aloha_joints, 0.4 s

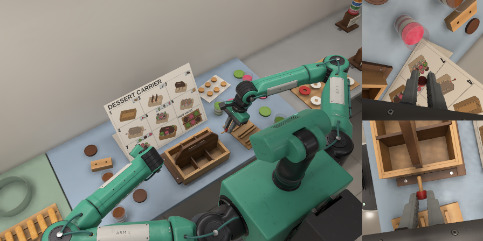R joints 88 52 -93 127 -88 68 -17, 451 -130 99, -1 34 -94, 100 1 0, 14. L joints 113 66 -118 139 -126 67 16, 506 265 148, 60 -4 -80, 74 42 53, 14. Torso joints 567. Base. Camera -158 456 1280, 52 -30 -80, -53 -84 -3
[1.977, 1.151, -2.063, 2.425, -2.198, 1.175, 0.277, 0.13, 1.537, 0.908, -1.625, 2.210, -1.536, 1.180, -0.295, 0.13, 0.567, 0.000, 0.000, 0.000]

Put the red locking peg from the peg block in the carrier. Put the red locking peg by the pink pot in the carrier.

[1.894, 1.335, -2.129, 2.473, -2.346, 0.724, -0.047, 0.00, 1.448, 0.894, -1.679, 2.189, -1.655, 1.118, -0.302, 0.00, 0.570, 0.000, 0.000, 0.000]
